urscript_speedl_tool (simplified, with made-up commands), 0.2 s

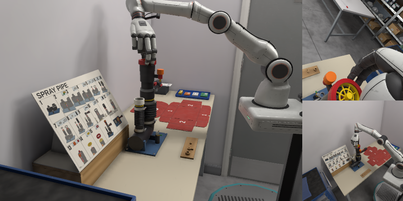R -17 175 1134, 0 100 0, 28 0 -96, 81, tips 21 7 176, 34 111 178, 9 108 178, -14 57 94, -31 56 85. Base. Camera 586, 0 32 95, 100 -1 0

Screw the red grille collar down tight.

speedl(in_tool([0.000, 0.000, 0.000, 0.00, 0.00, 0.00]), a=5)
rq_move(139)
set_thumb([0.010, 0.176, -0.020])
set_index([-0.010, -0.082, -0.015])
set_middle([-0.004, -0.078, -0.024])
set_ring([0.001, 0.000, -0.019])
set_little([0.003, 0.005, -0.021])
set_base([0.000, 0.000, 0.00])
